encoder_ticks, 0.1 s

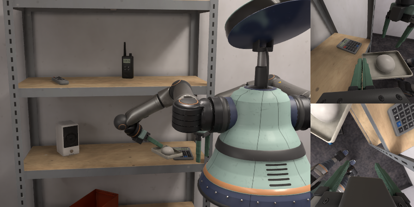R joints 101 -7 -115 75 -71 68 -156, 420 77 75, 0 1 -100, 78 -62 0, 80. L joints 98 -10 122 90 113 105 -145, 498 258 109, 33 -75 -57, -91 -42 2, 2. Torso joints 374. Camera -1045 480 619, 97 -13 -20, -13 -99 1
3200,1971,744,2903,1238,2825,276,80,3161,1930,3440,3076,3335,3245,399,2,374

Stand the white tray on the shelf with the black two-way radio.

3203,1975,744,2912,1238,2824,279,80,3249,1957,3442,3162,3305,3227,419,0,374
